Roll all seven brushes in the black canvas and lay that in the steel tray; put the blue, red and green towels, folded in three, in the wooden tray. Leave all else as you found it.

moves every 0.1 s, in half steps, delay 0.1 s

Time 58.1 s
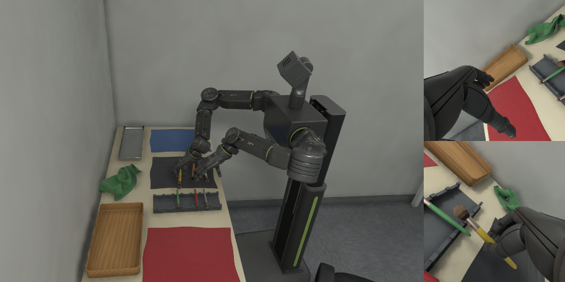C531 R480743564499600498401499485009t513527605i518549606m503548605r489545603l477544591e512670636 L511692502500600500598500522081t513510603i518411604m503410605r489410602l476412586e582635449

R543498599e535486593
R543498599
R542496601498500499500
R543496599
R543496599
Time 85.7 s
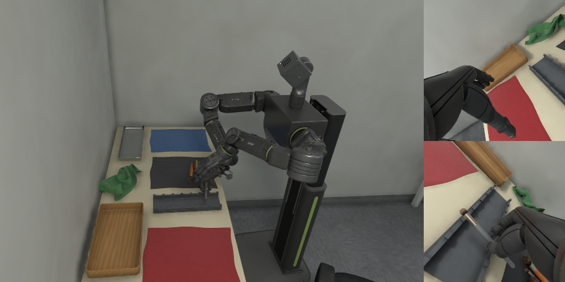C531 R511747546500600500401499485005t514528604i517548606m504545605r490544602l476542592e510664610 L511692501500600500598500522081t513510603i518411604m503410605r489410602l476412586e582635449

R477484596498502499500e501462584
R474490601e506482605
R476492602e513490609
R476492602e519484610
R477492601500500500500e529494617
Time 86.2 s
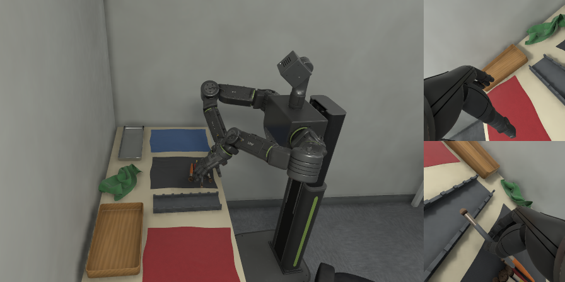C531 R506743567500600499401500486005t514528604i517548606m504545605r490544602l476542592e511656630 L511692502500600500598500522081t513510603i518411604m503410605r489410602l476412586e582635449

R477492601e541510628
R476494602498500499500e556524631
R477496601e566530627
R476500598t499512497i500492497e572532617
R479514584e569542593
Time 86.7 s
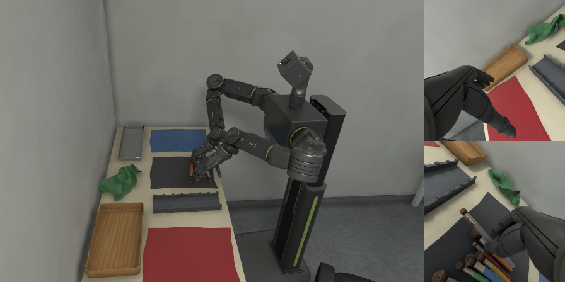C531 R500742589501600498401500486005t514528604i517548606m504545605r490544602l476542592e521658658 L511692502500600500598500522081t513510603i518411604m503410605r489410602l476412586e582635449

R483530568e556546566
R491546543e534550534
R496554520
R501552507
R502542501
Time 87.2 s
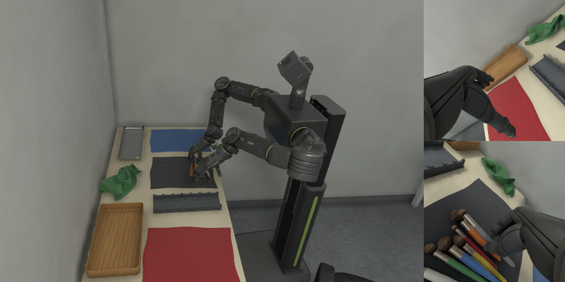C531 R496749602501600498401500486005t513528605i518547605m504545605r490544602l476542592e531667671 L511692502500600500598500522081t513510603i518411604m503410605r489410602l476412586e582634449

R503530499
R503522499
R503514499
hold
hold
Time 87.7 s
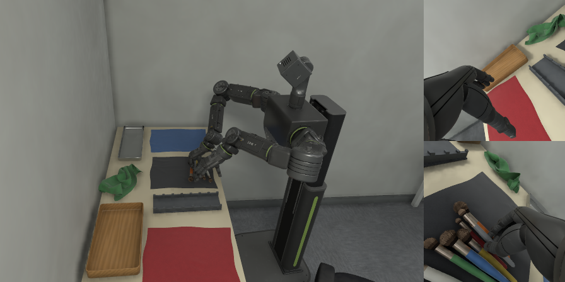C531 R496756602501600498401500486005t513528605i518547605m504545605r490544602l476542592e530671670 L511692502500600500598500522081t513510603i518411604m503410605r489410602l476412586e582634449

hold
hold
hold
R501498498
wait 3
Rt499510497i499495498m500496498
Rt500503499i500498499m500499499
Rt500499500i500501500m500501500r500501500l500501500
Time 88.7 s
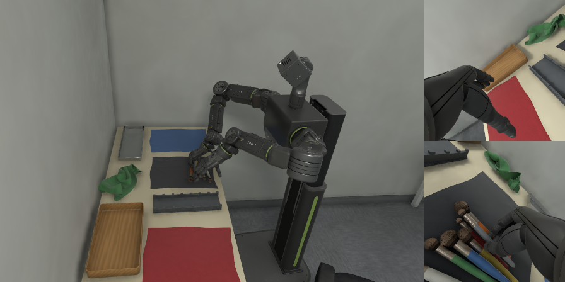C531 R496757602501600498401500486006t513528605i518547605m504545605r490544602l476542592e530672670 L510692502500600500598500522081t513510603i518411604m503410605r489410602l476412586e582634449

Rt500499500i500501500m500501500r500502500l500502500
Rt500499500i500502500m500502500r500503500l500503500
Rt500498500i500503500m500503500r500503500l500503500
Rt500495500i500506500m500507500r500507500l500506500
Rt500495499i500507500m500508500r500509500l500512500
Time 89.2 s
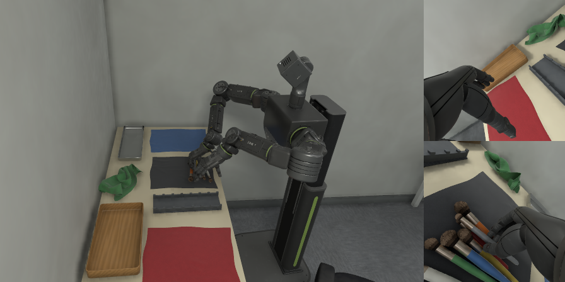C531 R496757602501600498401500486011t513525605i518550605m504548605r490547602l476545592e530672670 L510692502500600500598500522081t513510603i518411604m503410605r489410602l476412586e582634449

Rt500498499i500505500r500508500l500509500
Rl500507500
Rt499501500l501504500
hold
R502496501
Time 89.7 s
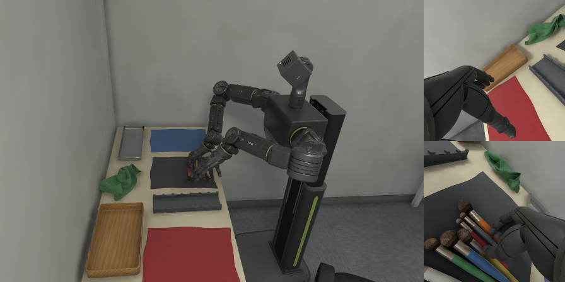C531 R496757602501600498401500486021t513522604i518556605m504556605r490556602l477557592e530672670 L510692502500600500598500522081t513510603i518411604m503410605r489410602l476412586e582634449

R502484501
R504474500
R515468497499498502500
R530470495499496502500
R544480494500494500500
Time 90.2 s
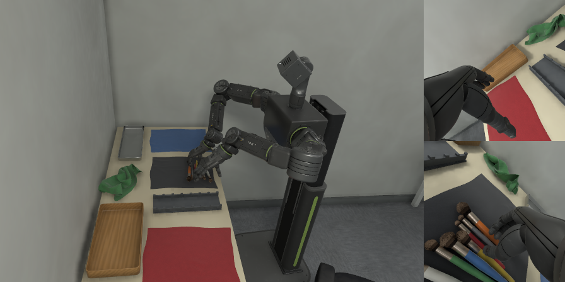C531 R497753602500600497401500486021t512522605i518556605m504556605r490556602l477558592e531670671 L510692502500600500598500522081t513510603i518411604m503410605r489410602l476412586e582634449

R552492491498492499500
R557500489498492499500
R559504490498492499500
R557510491500492500500
R551514493500492500500
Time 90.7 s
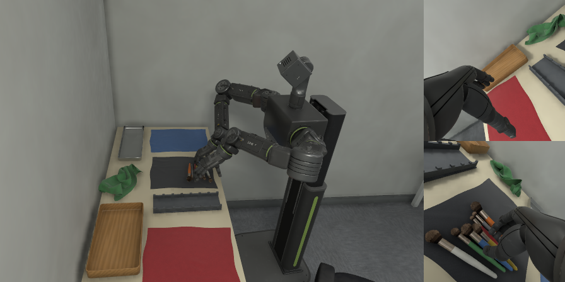C531 R508751600500600497402500480021t512522605i518556605m504556605r490556602l477558592e534671673 L510692502500600500598500522081t513510603i518411604m503410605r489410602l476412586e582634449

R538522493
R522524496
R510518498
R504510500
hold
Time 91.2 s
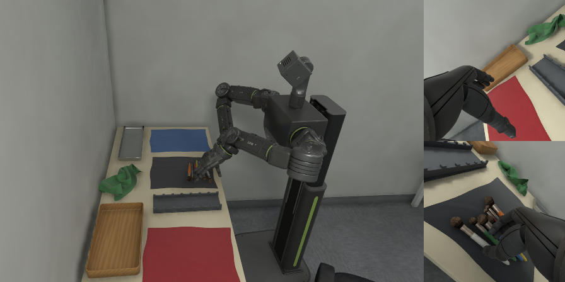C531 R515755599501600497403500477021t512522605i518556605m504556605r490556602l477558592e534675673 L510692502500600500598500522081t513510603i518411604m503410605r489410602l476412586e582634449

hold
hold
R500506500
R500512500
R500518500
R500520500
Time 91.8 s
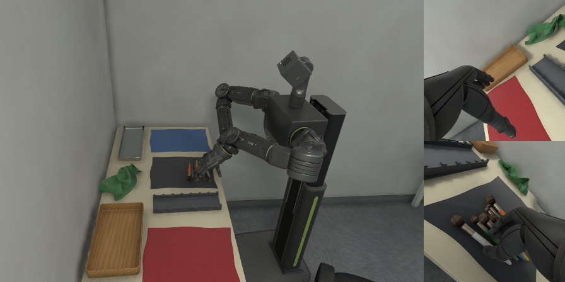C531 R515757599501600497403500477021t512522605i518556605m504556605r490556602l477558592e534676672 L511692502500600500598500522081t513510603i518411604m503410605r489410602l476412586e582634449

R500520500
R500518500
hold
Rm500502501
hold
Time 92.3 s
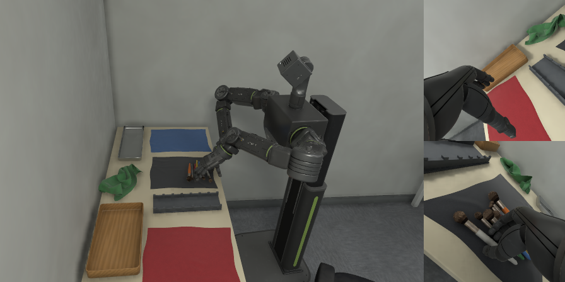C531 R514761599500600497403500477020t512522605i518556605m504554604r490556602l477558592e533678671 L511692502500600500598500522081t513510603i518411604m503410605r489410602l476412586e582634449

Rm500504501
hold
Rt500503500i500497500m500500501r500498500l500498500
Rt500506500i500494500m500497501r500495500l500495500
hold
